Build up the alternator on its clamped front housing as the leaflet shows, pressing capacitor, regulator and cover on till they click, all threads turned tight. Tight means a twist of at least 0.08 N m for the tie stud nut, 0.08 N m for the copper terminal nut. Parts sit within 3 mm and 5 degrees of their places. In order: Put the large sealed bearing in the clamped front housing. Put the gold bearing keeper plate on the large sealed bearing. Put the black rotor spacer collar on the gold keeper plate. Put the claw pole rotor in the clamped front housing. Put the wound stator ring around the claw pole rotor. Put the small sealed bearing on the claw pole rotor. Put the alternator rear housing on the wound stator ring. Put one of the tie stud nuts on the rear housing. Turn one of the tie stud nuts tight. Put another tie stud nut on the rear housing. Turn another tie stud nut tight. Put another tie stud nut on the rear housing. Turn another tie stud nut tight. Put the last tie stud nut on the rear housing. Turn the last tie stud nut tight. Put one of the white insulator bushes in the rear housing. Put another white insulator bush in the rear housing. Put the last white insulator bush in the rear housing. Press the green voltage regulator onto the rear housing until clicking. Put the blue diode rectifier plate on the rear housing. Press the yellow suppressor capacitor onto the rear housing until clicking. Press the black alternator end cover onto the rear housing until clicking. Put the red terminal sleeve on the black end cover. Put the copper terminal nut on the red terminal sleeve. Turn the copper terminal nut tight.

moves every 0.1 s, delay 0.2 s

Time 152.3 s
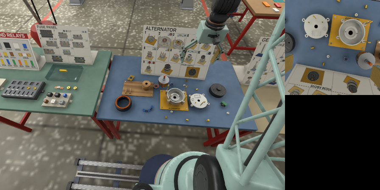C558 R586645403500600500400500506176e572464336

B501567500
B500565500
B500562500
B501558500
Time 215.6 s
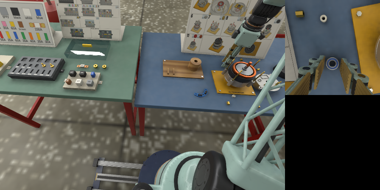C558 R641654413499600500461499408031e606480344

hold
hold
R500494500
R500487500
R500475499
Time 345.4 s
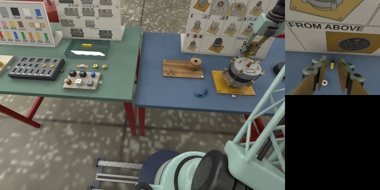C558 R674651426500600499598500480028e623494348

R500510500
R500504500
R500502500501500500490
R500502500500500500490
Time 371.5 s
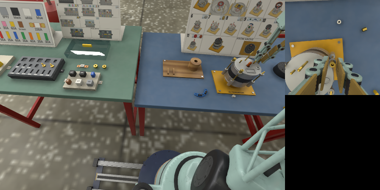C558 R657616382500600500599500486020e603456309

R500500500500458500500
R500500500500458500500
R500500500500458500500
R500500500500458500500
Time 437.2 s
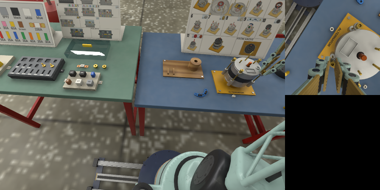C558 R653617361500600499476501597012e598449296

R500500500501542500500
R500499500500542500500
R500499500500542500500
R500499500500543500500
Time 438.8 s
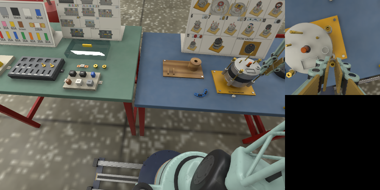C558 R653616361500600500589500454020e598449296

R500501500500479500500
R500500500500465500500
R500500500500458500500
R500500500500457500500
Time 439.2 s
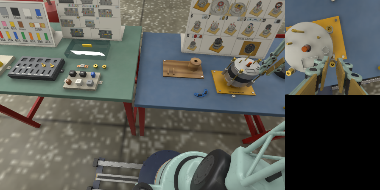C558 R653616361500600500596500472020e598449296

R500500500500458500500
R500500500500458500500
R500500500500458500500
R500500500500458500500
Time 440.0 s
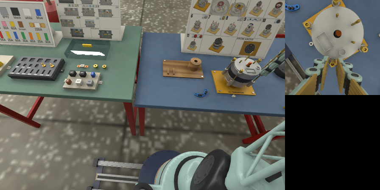C558 R653616361500600500557500582020e598449296

R500500500500458500500
R500500500500458500500
R500500500500458500500
R500500500500458500500
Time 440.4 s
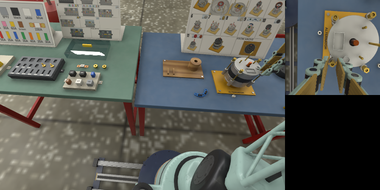C558 R653616361500600500499500600020e598449296

R500500500500458500500
R500500500500458500500
R500500500500458500500
R500500500499458500500
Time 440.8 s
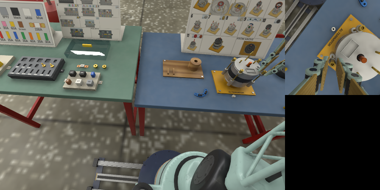C558 R653616361500600500441500581020e598449296

R500500500499458500500
R500500500500458500500
R500500500500458500500
R500500500500458500500
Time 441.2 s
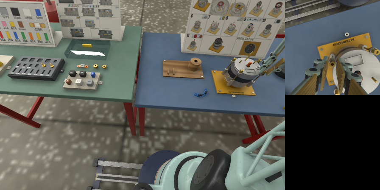C558 R653616361500600499405500532020e598449296

R500500501500458500500
R500500500500458500500
R500500500500458500500
R500500500500458500500
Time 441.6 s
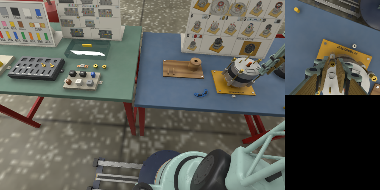C558 R653616361500600500404500471020e598449296

R500500500500458500500
R500500500500458500500
R500500500500458500500
R500500500500458500500
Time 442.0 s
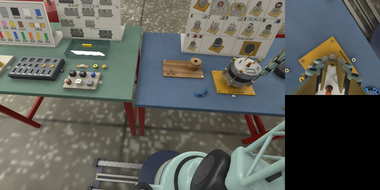C558 R653616361500600500439500421020e598449296

R500500500500458500500
R500500500500465500500
R500500500500482500500
R500500500500495500500
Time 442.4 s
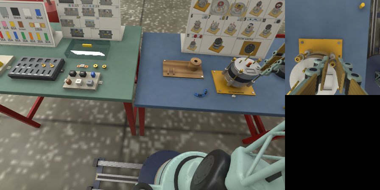C558 R653616361500600500500500400020e598449296

hold
R500500500500501500488
hold
hold
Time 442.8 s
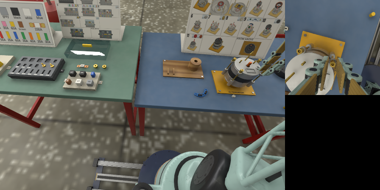C558 R653616361500600500505500400020e598449296

hold
hold
hold
hold
hold
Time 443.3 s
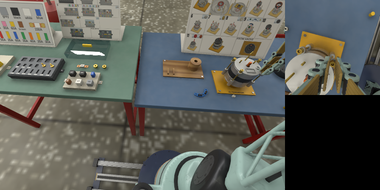C558 R653617361500600500504499400012e598449296

R500500500500517500500
R500500500500534500500
R500500500501542500500
R500499500501542500500
R500499500500542500500
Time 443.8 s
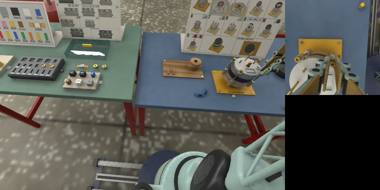C558 R653617361500600500466500406012e598449296

R500499500499541500500
R500499500500542500500
R500499500501542500500
R500499500501542500500
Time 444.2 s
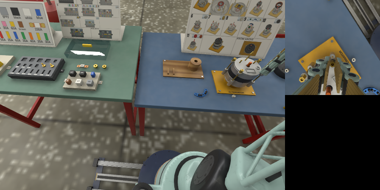C558 R653617361500600499418500443012e598449296

R500499500500542500500
R500499500500542500500
R500499500500542500500
R500499500500542500500
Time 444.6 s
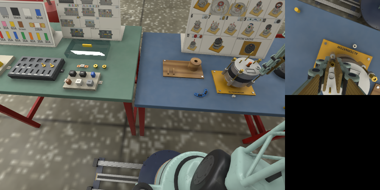C558 R653617361500600500400500501012e598449296

R500499500500542500500
R500499500500542500500
R500499500500542500500
R500499500500541500500
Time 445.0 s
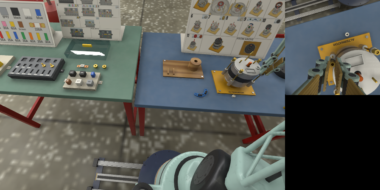C558 R653617361500600500419501559012e598449296

R500499500501541500500
R500499500501542500500
R500499500500542500500
R500499500500542500500
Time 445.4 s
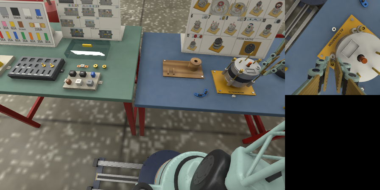C558 R653617361500600500468500595012e598449296

R500499500500542500500
R500499500501542500500
R500499500500542500500
R500499500500542500500
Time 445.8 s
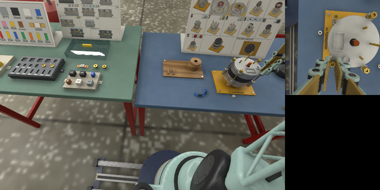C558 R653617361500600500529500596012e598449296

R500499500500542500500
R500499500501542500500
R500499500501542500500
R500499500500542500500
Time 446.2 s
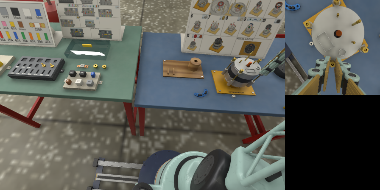C558 R653617361500600500579500561012e598449296

R500499500500542500500
R500499500500542500500
R500499500501542500500
R500499500500542500500
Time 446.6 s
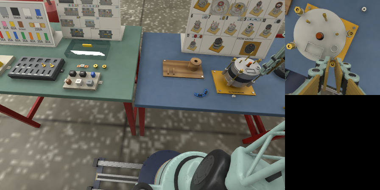C558 R653617361500600500600500504012e598449296

R500499500500537500510
R500499500500521500508
R500499500500507500500
hold
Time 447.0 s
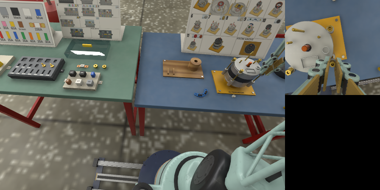C558 R653616361500600500590500456022e598449296

R500500500500494500500
R500500500500479500500
R500500500500465500500
R500500500500458500500
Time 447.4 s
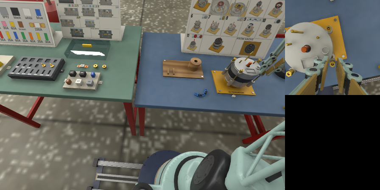C558 R653616361500600500594500467020e598449296

R500500500500457500500
R500500500500458500500
R500500500500458500500
R500500500500458500500
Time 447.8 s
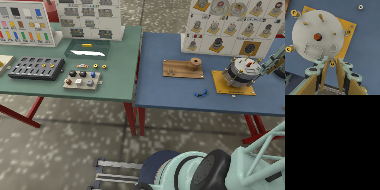C558 R653616361500600500596500527020e598449296

R500500500500458500500
R500500500500458500500
R500500500500458500500
R500500500500458500500
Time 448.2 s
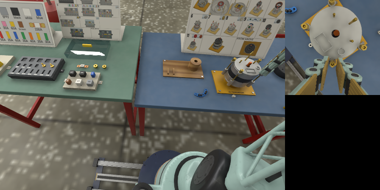C558 R653616361500600500562500578020e598449296

R500500500500458500500
R500500500500458500500
R500500500500457500500
R500500500499458500500
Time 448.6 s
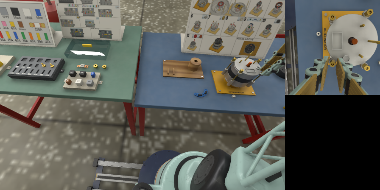C558 R653616361500600500506500600020e598449296

R500500500500458500500
R500500500500458500500
R500500500500458500500
R500500500500458500500
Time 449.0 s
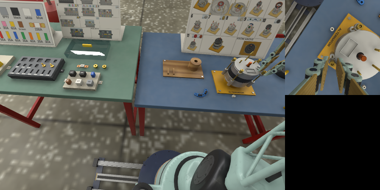C558 R653616361500600500446500584020e598449296

R500500500500458500500
R500500500500458500500
R500500500500458500500
R500500500500458500500
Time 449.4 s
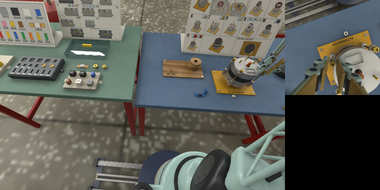C558 R653616361500600500407500538020e598449296

R500500500500458500500
R500500500500458500500
R500500500500458500500
R500500500500458500500
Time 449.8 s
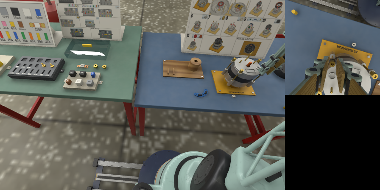C558 R653616361500600500403500477020e598449296

R500500500500458500500
R500500500500458500500
R500500500500458500500
R500500500500458500500
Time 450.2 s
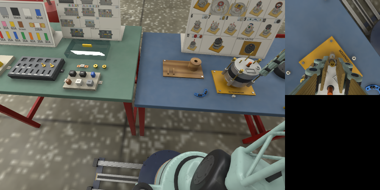C558 R653616361500600500434500425020e598449296

R500500500500458500500
R500500500500458500500
R500500500500465500500
R500500500500481500500
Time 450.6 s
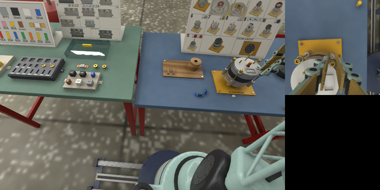C558 R653616361500600500490500400020e598449296

hold
hold
R500500500500501500480
hold
hold
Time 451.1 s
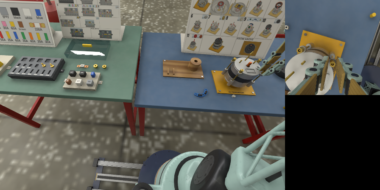C558 R653616361500600500507500400020e598449296

hold
hold
hold
hold
hold
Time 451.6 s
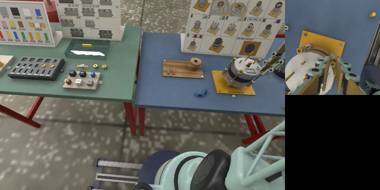C558 R653616361500600500507500400012e598449296

hold
hold
R500500500500517500500
R500500500500535500500
R500500500500542500500
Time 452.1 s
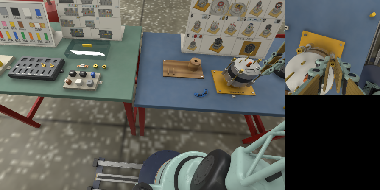C558 R653616361500600500490500401012e599449296

R500500500500542500500
R500500500500542500500
R500500500500542500500
R500500500500542500500
